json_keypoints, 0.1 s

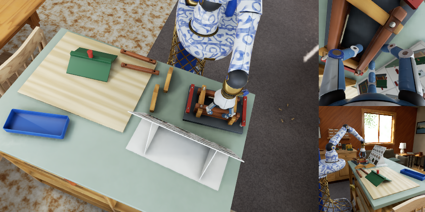R 551 45 84, -5 1 -100, 98 -19 -5, 50, tips 0 -33 146, 28 17 146, -28 17 147. Base. Camera 1101 -265 1022, -51 5 -86, -3 100 7
{"arm": {"points": [556.9, 43.9, 204.1, 516.8, 51.8, 86.0, 585.2, 38.7, 82.5], "thumb": [0.0, -32.9, 146.4], "index": [28.3, 16.7, 146.3], "middle": [-28.3, 16.6, 146.7]}, "base": [0.0, 0.0, 0.000]}

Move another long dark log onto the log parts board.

{"arm": {"points": [556.9, 43.8, 204.2, 525.0, 50.1, 85.7, 577.0, 40.2, 83.0], "thumb": [0.0, -24.2, 149.5], "index": [20.6, 12.4, 146.9], "middle": [-20.6, 11.7, 147.2]}}
